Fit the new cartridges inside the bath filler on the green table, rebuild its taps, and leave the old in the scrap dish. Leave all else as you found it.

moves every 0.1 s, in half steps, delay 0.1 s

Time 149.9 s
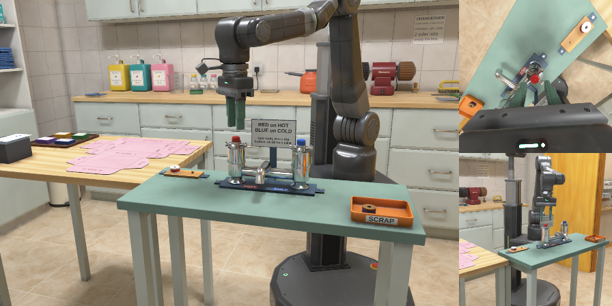C516 R501547483500600500454500589037e577464530

hold
R500518500
R499536498
R499538498
R500528500498500501476
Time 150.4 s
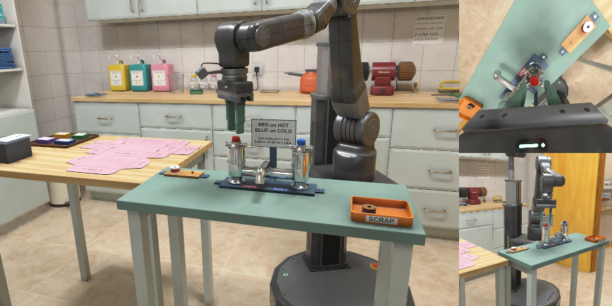C516 R501552483500600501454499589037e576465529

R503516501
hold
hold
hold
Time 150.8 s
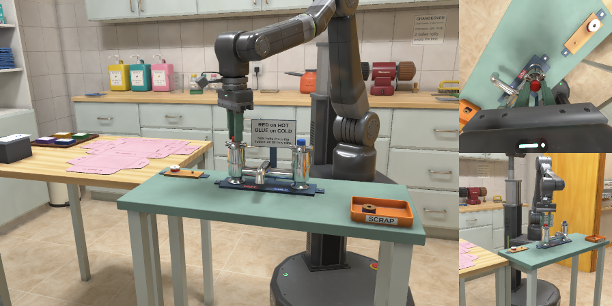C516 R501555483500600500454500589021e575465529

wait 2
R499488504
R499476504
R499456503
R497452497
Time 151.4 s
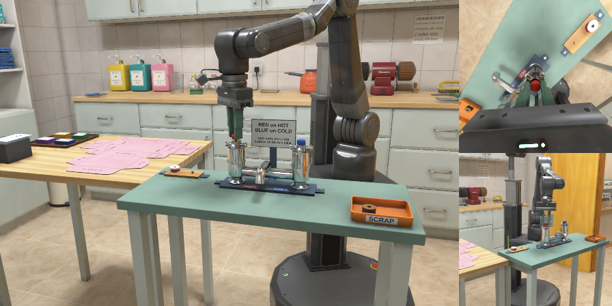C516 R501551483500600500454500589021e576464530

R489474476
R478504455
R470540440
R470568440
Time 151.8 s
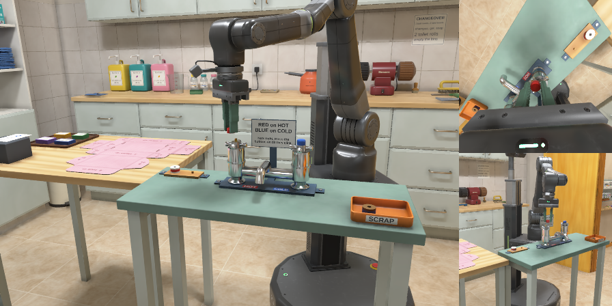C516 R496551475500600500454500589021e571468524

R476588451
R484596466
R491596480
R494588489
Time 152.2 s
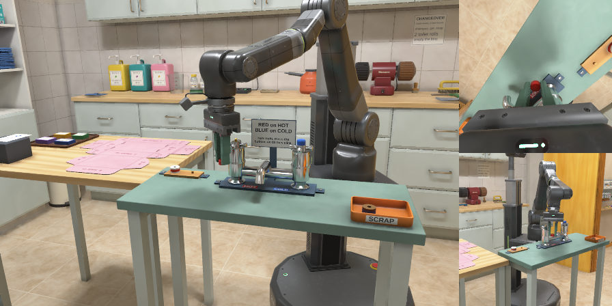C516 R492571466500600500454500589021e563475514

R499574496
R500558500
R503540501
R501524502500500500516
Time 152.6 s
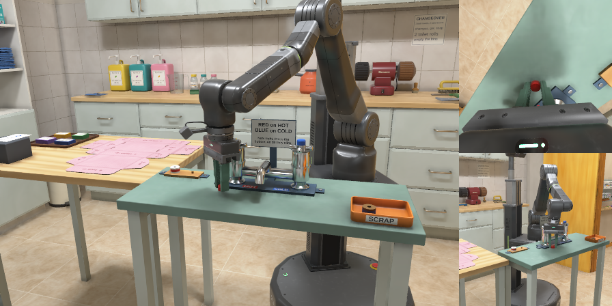C516 R492584466500600500454500589021e559479510

R501510502
hold
R503500503
hold
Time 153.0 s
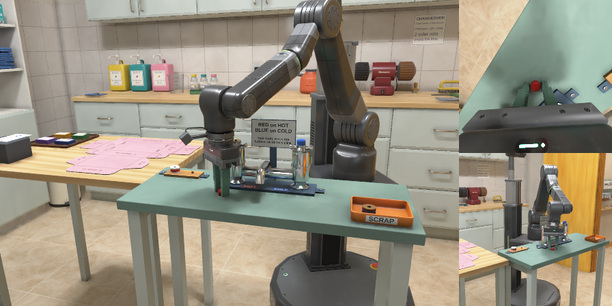C516 R492586466500600500454500589037e558480509

hold
hold
hold
R501478502
R501456502500500500518
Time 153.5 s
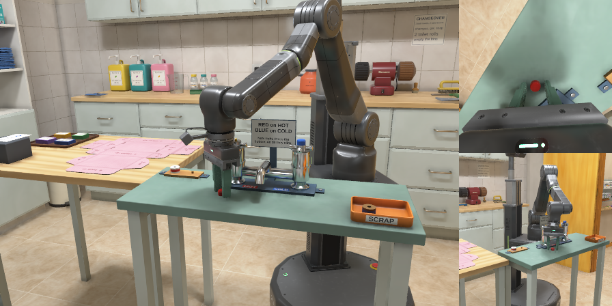C516 R492586466500600500454500589037e558480509

R503428501
R504410505
R509394514
R513394525
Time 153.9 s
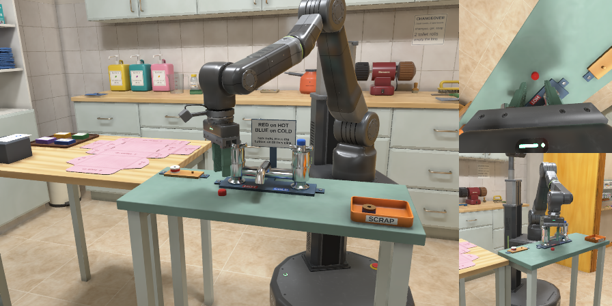C516 R492567467500600500454500589054e564474515

R523402541
R529418553
R534452560
R533492558
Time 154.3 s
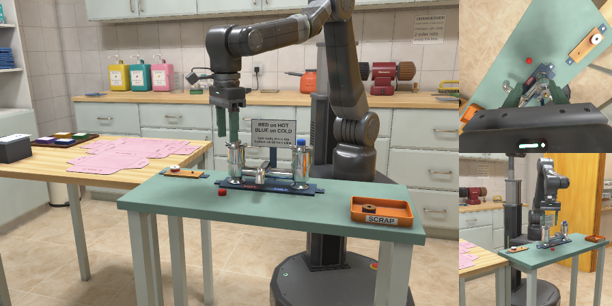C516 R498551477500600500454500589055e573467526

R525526540
R514544522
R505540509
R503526503500500500465
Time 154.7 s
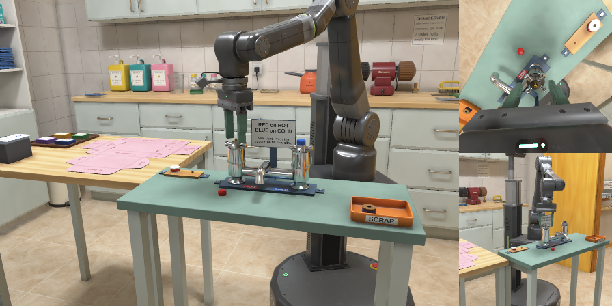C516 R501558483500600500454500589055e575465528

R502512499
R502506499
hold
hold
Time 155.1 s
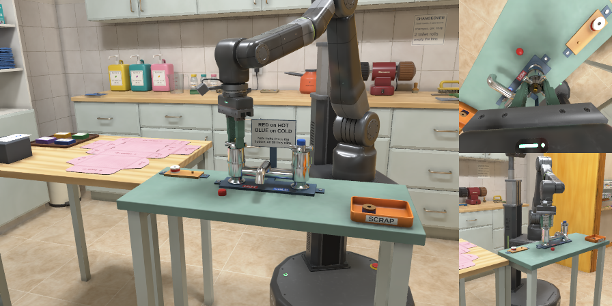C516 R501560483500600500454500589031e574466528

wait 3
R503488501
R503476501
R503452501
R501434502
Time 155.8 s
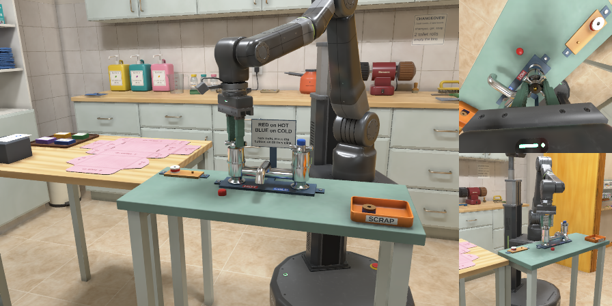C516 R501558483501600500454500589031e575465528

R496430501
R487432500
R467484497
R447536495
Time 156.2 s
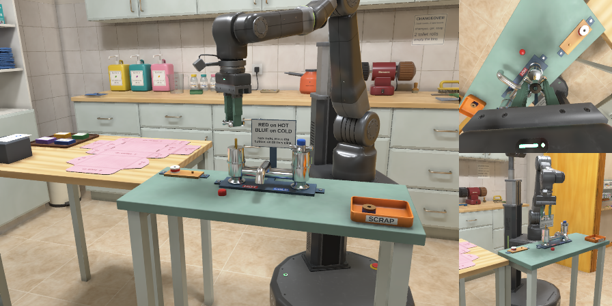C516 R498545483500600500454500589031e575465529

R437572495
R435580496
R441586495
R446590496
